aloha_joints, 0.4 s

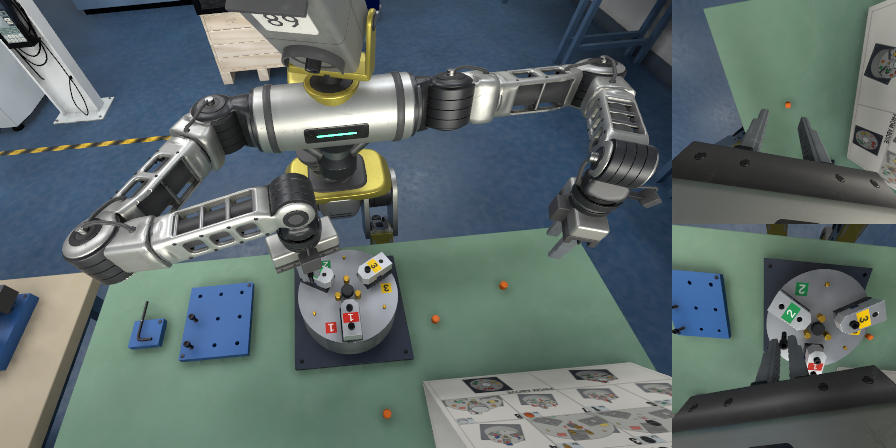R joints 89 31 -78 127 -84 100 -101, 303 -77 189, 0 -1 -100, -30 96 -1, 12. L joints 106 98 -96 126 -86 100 -82, 289 400 181, 0 0 -100, 93 -36 0, 42. Torso joints 395. Base. Camera 610 -21 757, -59 0 -81, 9 99 -6
[1.848, 1.702, -1.671, 2.202, -1.498, 1.737, -1.436, 0.38, 1.550, 0.542, -1.361, 2.218, -1.465, 1.749, -1.759, 0.11, 0.395, 0.000, 0.000, 0.000]

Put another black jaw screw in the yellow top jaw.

[1.849, 1.703, -1.671, 2.202, -1.497, 1.738, -1.436, 0.38, 1.617, 0.266, -1.384, 2.095, -1.434, 1.723, -2.199, 0.00, 0.395, 0.000, 0.000, 0.000]
